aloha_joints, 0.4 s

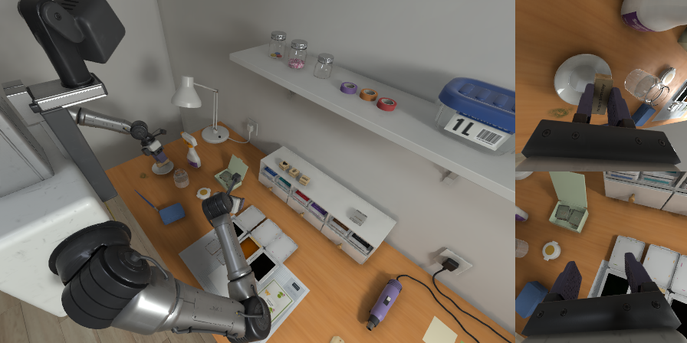R joints 30 29 -56 127 -164 78 39, 447 -48 164, 62 35 -70, 50 -87 0, 70. L joints 7 82 -38 110 -94 45 32, 378 435 82, 21 -33 -92, 19 -91 37, 25. Torso joints 423. Base. Camera 112 -496 899, 50 49 -71, 73 -68 5
[0.116, 1.428, -0.664, 1.922, -1.639, 0.784, 0.559, 0.26, 0.518, 0.506, -0.973, 2.218, -2.862, 1.368, 0.675, 0.74, 0.423, 0.000, 0.000, 0.000]

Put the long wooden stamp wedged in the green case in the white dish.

[0.106, 1.398, -0.676, 1.897, -1.665, 0.768, 0.549, 0.00, 0.518, 0.506, -0.973, 2.218, -2.861, 1.368, 0.674, 0.74, 0.423, 0.000, 0.000, 0.000]
